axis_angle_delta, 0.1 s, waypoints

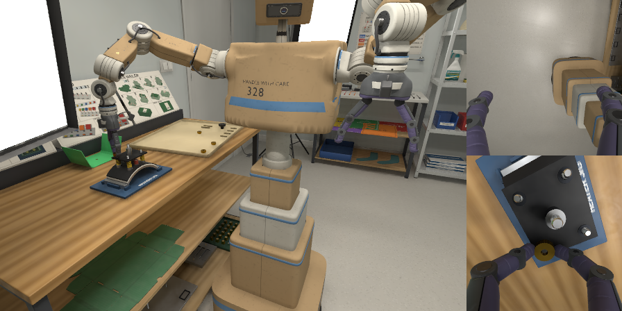R 384 -508 123, 1 0 -100, 46 89 0, 21, tips 0 -19 146, 0 19 146. L 389 332 285, 0 0 -100, 0 -100 0, 126, tips 0 75 146, 0 -74 147. Base. Camera 1026 299 485, -83 -41 -38, -44 90 -2

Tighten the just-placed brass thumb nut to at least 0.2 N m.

right position: 0.0 0.0 0.0; rotation: 0.00 0.00 -1.00 41.2; gripper: 0.6; thumb: 0.0 1.2 -0.5; index: 0.0 -1.8 -0.7
left position: 0.0 0.0 0.0; rotation: -0.53 -0.83 0.15 0.1
base: 0.0 0.0 0.0
